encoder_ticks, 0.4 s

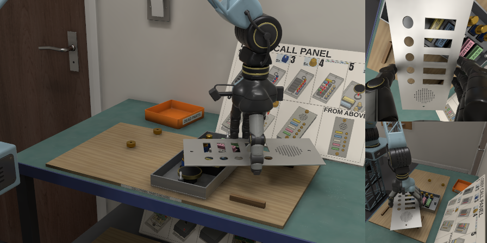R joints 28 39 -13 100 14 42 -76, 610 -415 86, 3 1 -100, 89 46 3, 140, tips 0 -83 177, 30 80 179, 0 80 178, -30 80 179. Torso joints 529. Camera -432 -747 557, 84 41 -35, 44 -90 1
2365,2489,1897,3182,2210,2528,1182,140,0,-83,177,30,80,179,0,80,178,-30,80,179,529

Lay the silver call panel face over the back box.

2254,2487,1789,3218,2297,2524,1511,125,0,-63,181,30,70,181,0,70,181,-30,70,181,530
